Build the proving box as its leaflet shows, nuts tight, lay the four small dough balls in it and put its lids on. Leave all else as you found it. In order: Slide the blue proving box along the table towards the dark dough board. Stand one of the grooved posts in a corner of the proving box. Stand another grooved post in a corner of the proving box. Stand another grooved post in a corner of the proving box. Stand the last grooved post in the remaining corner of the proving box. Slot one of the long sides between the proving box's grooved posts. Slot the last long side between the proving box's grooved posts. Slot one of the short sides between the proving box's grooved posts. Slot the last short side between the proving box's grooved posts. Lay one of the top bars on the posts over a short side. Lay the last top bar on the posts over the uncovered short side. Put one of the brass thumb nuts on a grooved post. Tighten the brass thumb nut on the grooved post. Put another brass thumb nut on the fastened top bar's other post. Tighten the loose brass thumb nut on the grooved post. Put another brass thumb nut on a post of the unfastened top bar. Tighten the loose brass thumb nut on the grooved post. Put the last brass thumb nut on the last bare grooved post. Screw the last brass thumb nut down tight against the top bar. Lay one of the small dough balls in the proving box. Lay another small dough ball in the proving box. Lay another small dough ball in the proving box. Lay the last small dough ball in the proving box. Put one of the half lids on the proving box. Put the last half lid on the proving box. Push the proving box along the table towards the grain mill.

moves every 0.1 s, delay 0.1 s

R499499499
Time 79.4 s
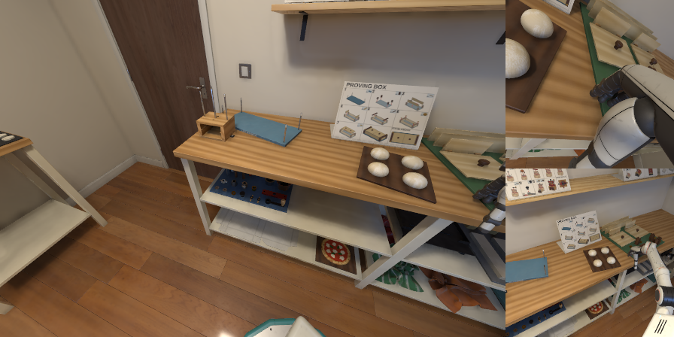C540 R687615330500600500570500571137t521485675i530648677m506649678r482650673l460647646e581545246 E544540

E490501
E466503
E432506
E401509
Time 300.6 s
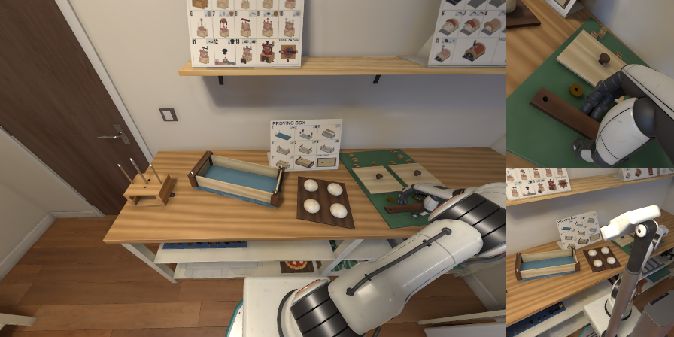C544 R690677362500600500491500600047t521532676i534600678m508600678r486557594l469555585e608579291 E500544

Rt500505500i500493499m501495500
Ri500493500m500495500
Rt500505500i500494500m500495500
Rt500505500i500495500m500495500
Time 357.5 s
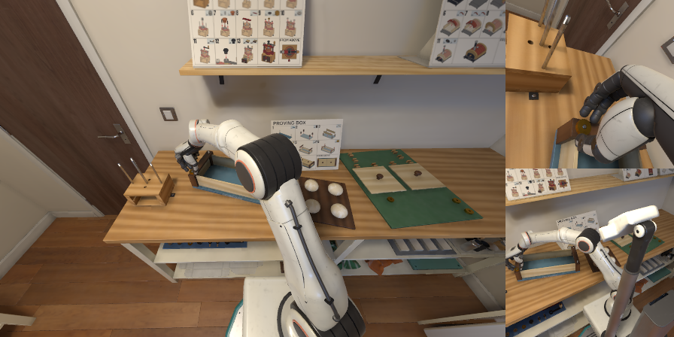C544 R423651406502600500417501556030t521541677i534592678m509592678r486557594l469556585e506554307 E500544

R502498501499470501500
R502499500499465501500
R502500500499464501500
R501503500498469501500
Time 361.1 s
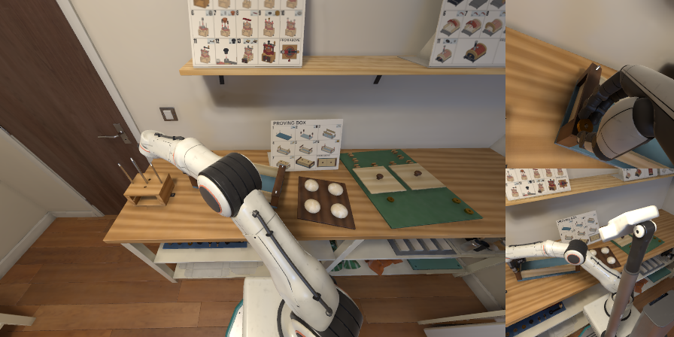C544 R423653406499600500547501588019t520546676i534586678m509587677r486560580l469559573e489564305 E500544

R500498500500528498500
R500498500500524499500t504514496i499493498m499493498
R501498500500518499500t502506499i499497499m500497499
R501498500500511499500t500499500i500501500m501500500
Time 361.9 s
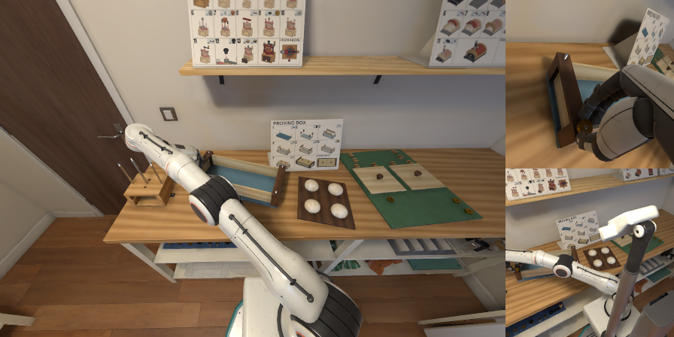C544 R423652406500600500582500557023t520544676i534588678m509591678r486561579l469559573e476589313 E500544

R502494497500481500500t500497500
R501496498500477500500i500503500r500498506l501497504
R501497498500471501500t501499500r500498505l501497508
R502498499500466501500m500500501r500500507l500499506
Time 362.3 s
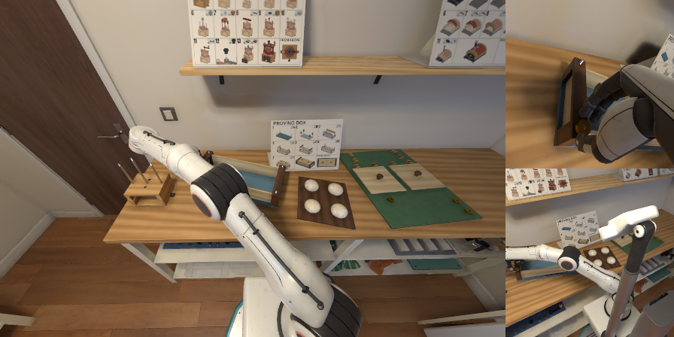C544 R423651406501600499560500580029t520541677i534591678m509592677r486559583l469557575e482574309 E500544

R503497499501463501500r500499506l500499503
R502498498501460501500r500498507l500500502
R502498498500460502500l501500502
R502498499500463502500r500500503l501500502
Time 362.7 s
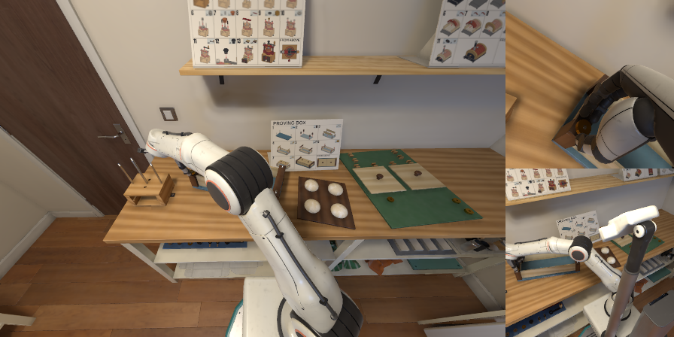C544 R423651406502600499507501600030t521541676i534592678m509592678r486557591l469556581e493558302 E500544

R502497499500466502500r500500502l501500502
R502498499500470502500l500500502
R503498500500474502500l500500502
R503498500500477502500
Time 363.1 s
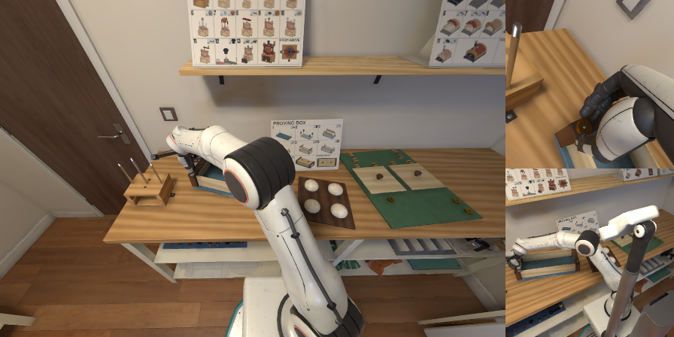C544 R423651406502600499460501592030t521541676i534592678m509592678r486557594l469556583e502553301 E500544

R502497500500479502500
R502498500500479501500
R502499500499479501500
R502498500499478501500
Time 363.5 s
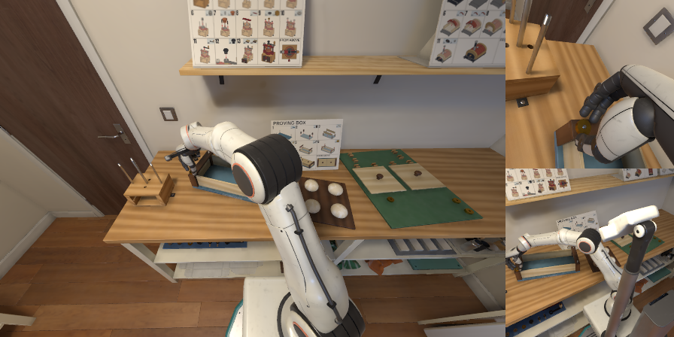C544 R423651406502600500433501574030t521541676i534592678m509592678r486557594l469556584e505552304 E500544

R502498500499477502500
R501498499499474502500
R501499500499472501500
R501499500499469501500
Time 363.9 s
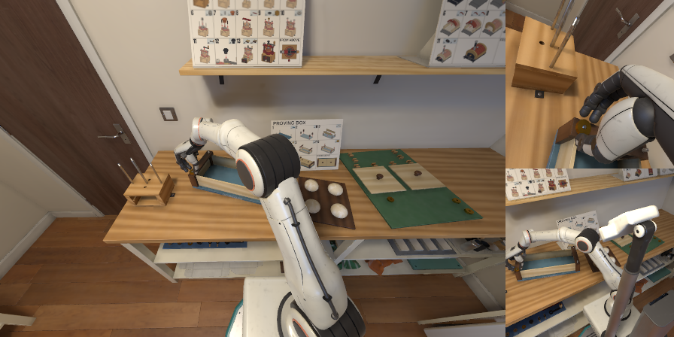C544 R423651406501600500411501545030t521541676i534592678m509592678r486557594l469556584e506556309 E500544

R501499500499465501500
R502500501499465501500
R502503500498470501500
R502505499498477501500t500505500i500494500m500494500
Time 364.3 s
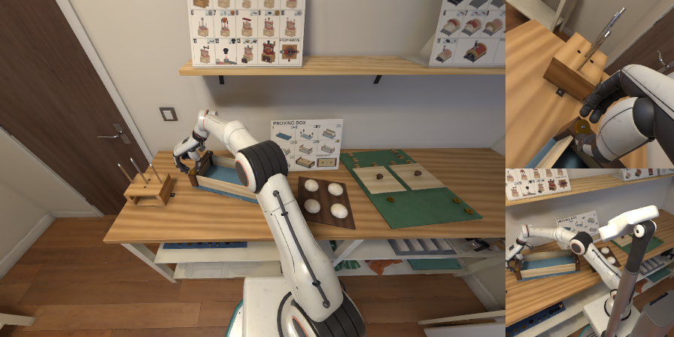C544 R423651406501600501400501497030t521541676i534592678m509592678r486557594l469556584e504567320 E500544

R501504499498486501500
R500501499499494500500i500494500m500494500
Rt500501499i500498499m500499499
Rt501507498i499496498m499497498r500500498l501500499
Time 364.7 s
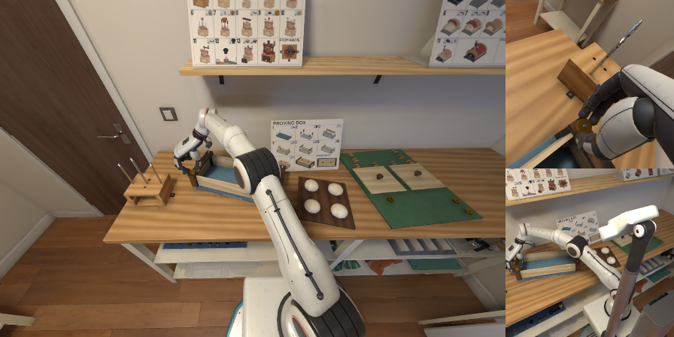C544 R423653406500600500402500479023t521543677i534587679m509587679r486557594l469556584e502577327 E500544

Rt501515496i499494498m499494497r500500496l501501496
Rt502519495i498492498m499492497r500500496
Rr500500496l501501496
Ri498491497r500500496l501501497
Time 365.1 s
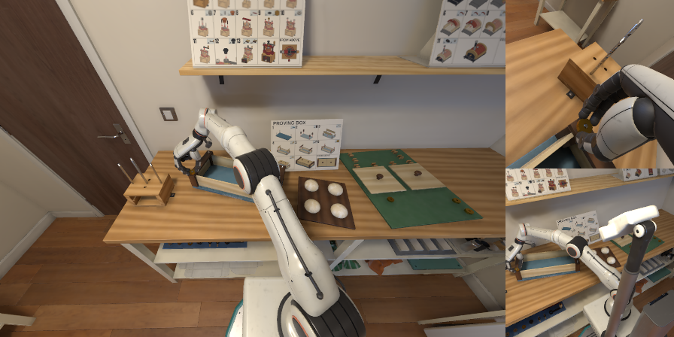C544 R423653406500600500402500479021t521544676i534586678m509586677r486557590l470557580e502577327 E500544

R501499499500506500500r500500496l500501497
R501499499500518500500r500501496l500501497
R501499498500528500500t501518495r500501496l500501497
R501499498501533501500
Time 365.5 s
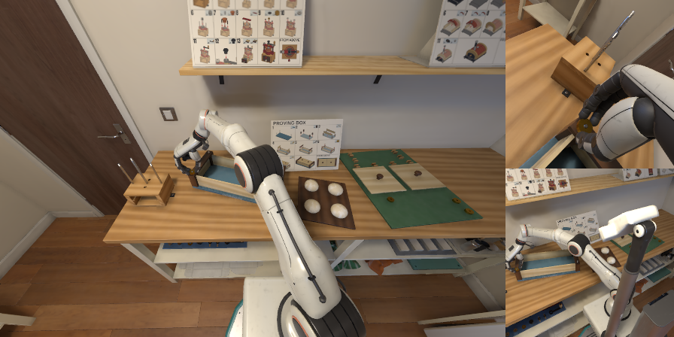C544 R423653406501600499400501496020t521544676i533586678m508586677r486557585l470558576e503572324 E500544

R501499498501537501500t502517495i499492498r499501496l500501497
R501499498502534500500
R500499498502530500500
R500499498501527500500t503518495r500502499l500500499
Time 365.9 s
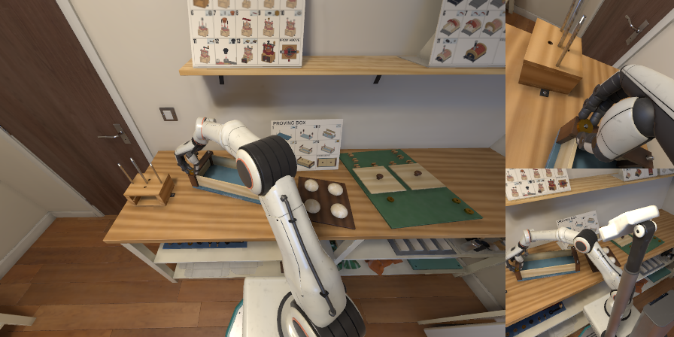C544 R423653406500600499411501546020t520544676i534586678m508586678r486558581l469559573e506559313 E500544

R500499498501524499500
R500499499502522499500
R500499499502521500500r499502499
R501499498501521500500
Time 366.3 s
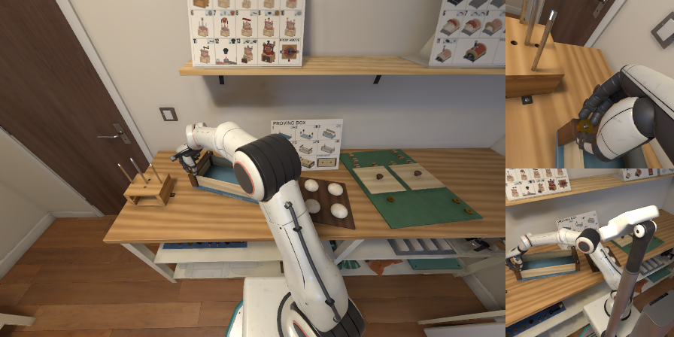C544 R423653406499600499433500574020t520544676i534585678m508586678r486560580l469559572e505554306 E500544

R500499499501521499500
R500499499501522498500
R500499499501523499500
R500499499501526499500
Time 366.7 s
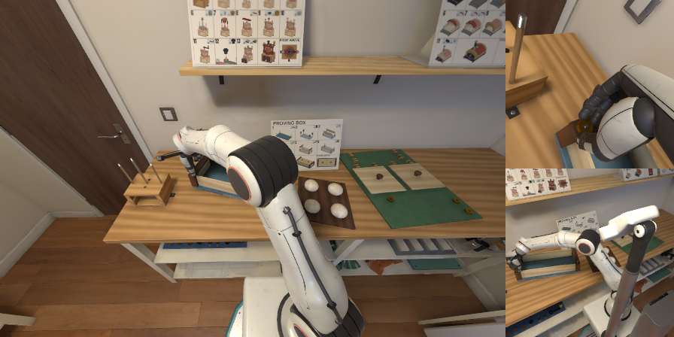C544 R423653406499600499460501592020t520544676i534585678m508586678r485561579l469560572e503553302 E500544

R500499499501531499500
R500499499501535499500
R500499499501539498500
R500499500500541498500
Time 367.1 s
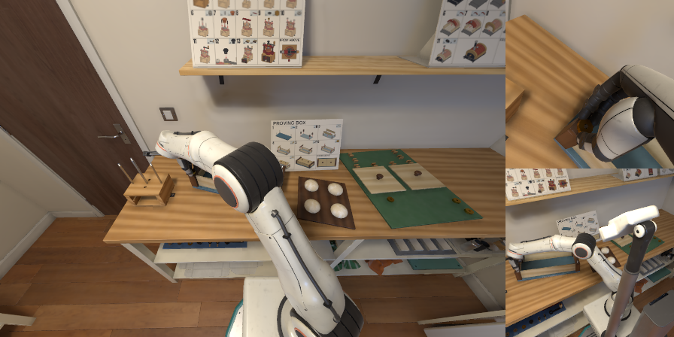C544 R423653406498600499507501600020t520545676i534585678m508587678r485561579l469560572e497555302 E500544

R500498500500540499500
R501498500500537499500
R501498499500533498500
R500498499500528498500
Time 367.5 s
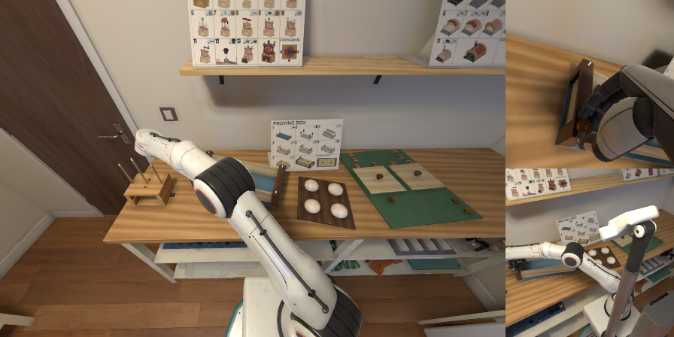C544 R423653406499600500560501580020t520545676i534585678m508587678r485561579l469559572e485568307 E500544

R501498499500523499500t503513497i499494498m500494498
R501498499500517499500t501504499i500498499m500498499
R501498499500510499500t500499500i500501500m500500499
R501497499499504500500t500499500i500501500m500501500
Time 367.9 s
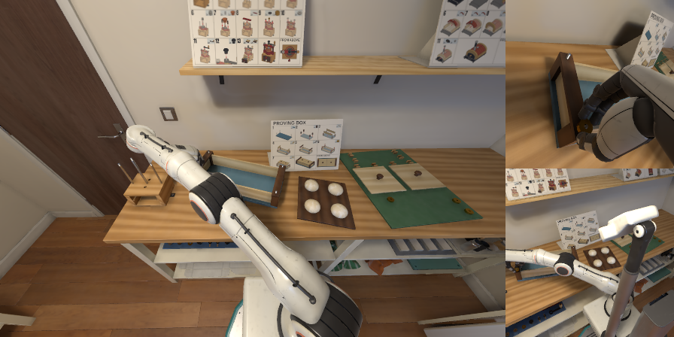C544 R423653406500600500581500558022t519544676i534586678m509588678r485561579l469560572e477586312 E500544

R502496499499500500500t501498500i500502500m500501500
R502495499500492500500t500497500i500502500m500501500
R501495498500484500500t500497500i500503500m500503499
R501494497500480500500t500499500i500504500r500498503l501498503
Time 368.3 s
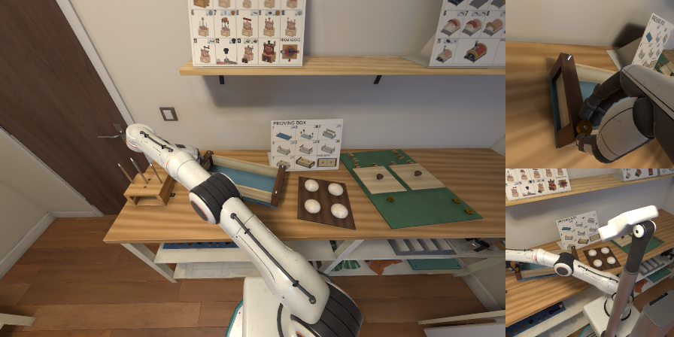C544 R423652406500600500578500563027t520541676i534589678m509590678r485561579l469559572e477586313 E500544

R501496498500474500500t501500500m500502500r501496505l500499505
R502497499501469501500r500497509l501497508
R502497498501465501500t501500500r500499506
R502498498500461501500t501500500r500500504l500500504
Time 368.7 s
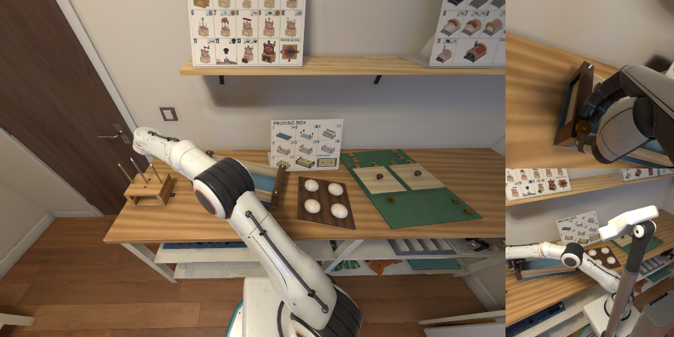C544 R423651406501600499546500589030t520541676i534592678m509592678r486557587l469557579e485568306 E500544

R502498498500460501500r500500503l501500502
R503498499501462502500r500500503l501499503
R502498498500464502500r500500503l501499503
R502498499500468502500r500500503
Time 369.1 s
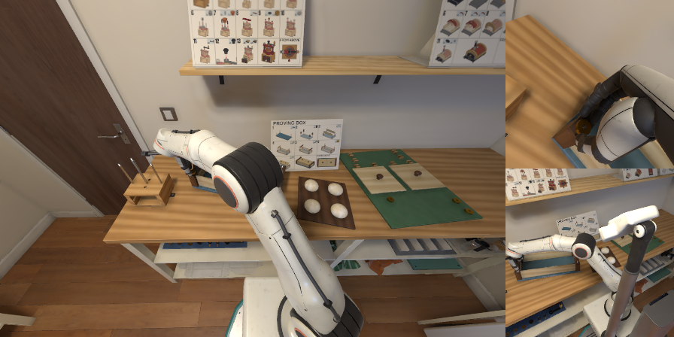C544 R423651406501600499489501599030t521541676i534592678m509592678r486557591l470556583e497555301 E500544

R502498500500472502500
R503498500500475502500
R502497500500478502500
R502498500500479501500
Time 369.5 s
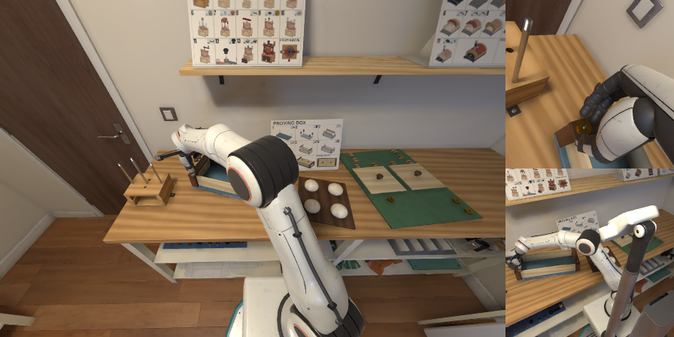C544 R423651406501600500450501587030t521541676i534592678m509592678r486557593l470556584e503552302 E500544

R502499499500479501500
R502499500499479502500
R502498500499478502500
R502498500499476501500
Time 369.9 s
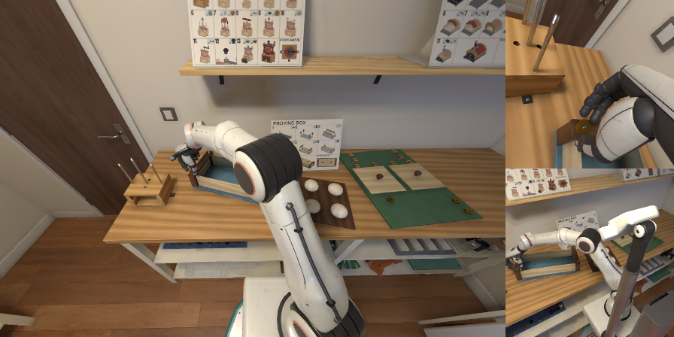C544 R423651406501600500426501567030t521541676i534592678m509592678r486557593l470556584e506553305 E500544

R501499500499474501500
R501498500499471501500
R502499500499468501500
R502499500499464501500
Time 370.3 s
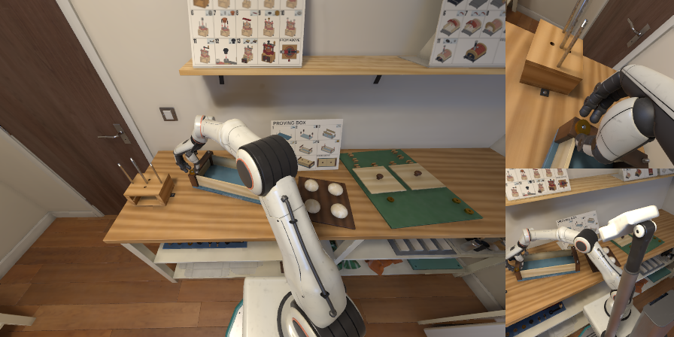C544 R423651406501600501405501532030t521541676i534592678m509592678r486557594l470556584e506558312 E500544

R502501500498466501500
R501504500498470501500i500499500
R501506499498480501500t500504500i500494500m500495500
R501505499499488500500
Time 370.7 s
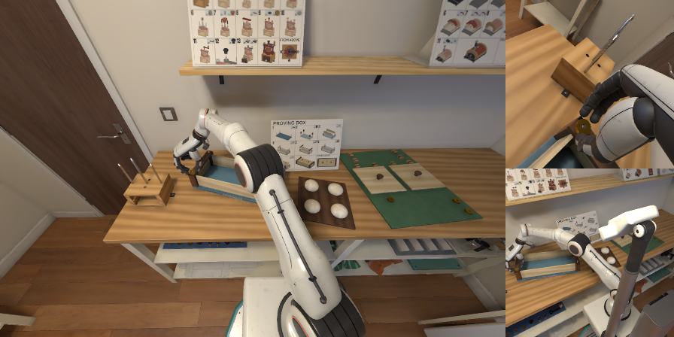C544 R423652406500600501401500486030t521541676i534591678m509592678r486557594l470556584e503571323 E500544

R501501499499495500500t500504500i499494500m500495500
Rt500499500i499499500m500495500
Rm500495500
R501500499t500501500i500496499m500500499
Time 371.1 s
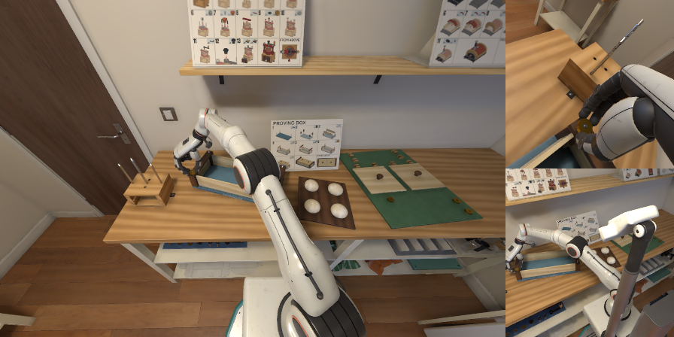C544 R423653406500600500402500479023t521543677i534588679m509586678r486557594l470556584e502577327 E500544

Rt501509498i499493498m500497498r500500498l501500499
Rt501515496i499491497m500494497r500500496l501500496
Rt502518495i498490497m500492497r500500496
R502499499500508500500t503527491i497485495m500488495r500500496l501501496
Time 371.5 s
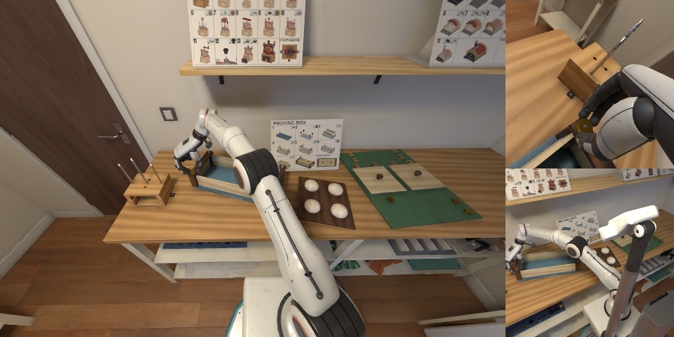C544 R423653406500600500402500479020t521544676i534586678m509585677r486557591l470556582e502577327 E500544

R501499499500520500500t504532489i497483494m499486494r500500496l501501496
R501499498501530500500i497482494r500501496
R501499498501534500500r500501496l500501497
R501499498501534500500t504532488r500501496l500501497
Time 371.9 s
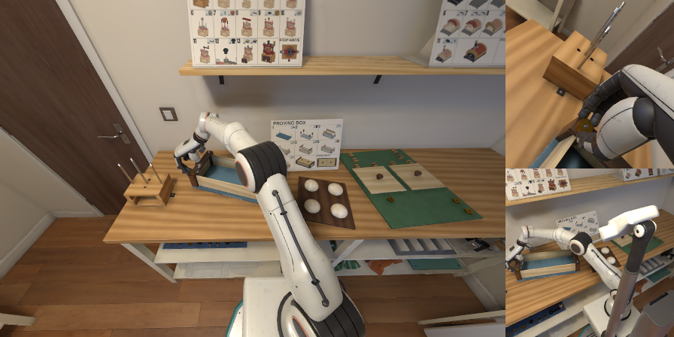C544 R423653406500600499401500511018t521545676i534585678m508584677r486557586l470557577e504568321 E500544

R501499498501532500500r500501496l500501497
R501498498502529500500
R501498498502526500500r499501498l500501498
R501499498502523499500
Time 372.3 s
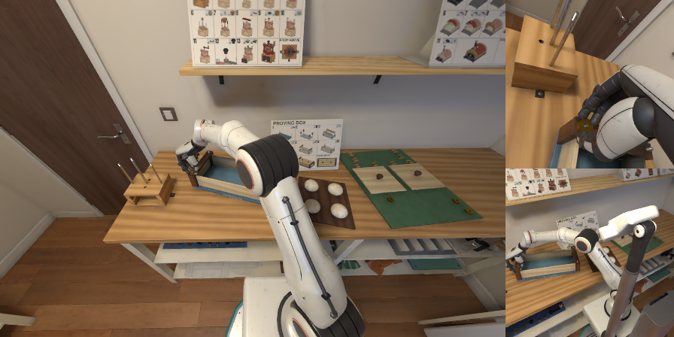C544 R423653406499600499416500554017t521546676i535585678m508584677r486558582l470558574e506557311 E500544

R500498498501521499500r499502498l500501498
R500498498501520499500
R501499498501519499500
R501498498501516500500
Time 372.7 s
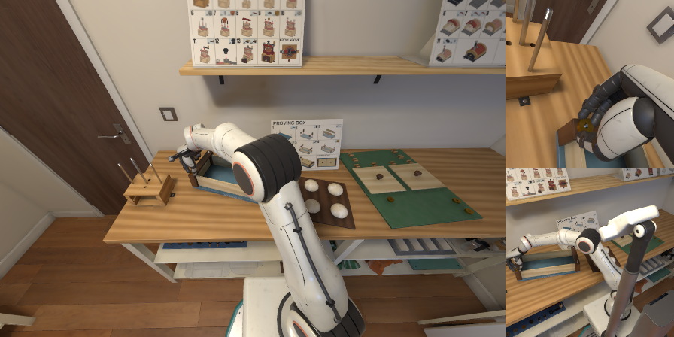C544 R423653406500600499437500577017t520546676i535585678m508584677r486560580l469559572e505553305 E500544

R501498499501509500500
R500498499500503499500
hold
hold
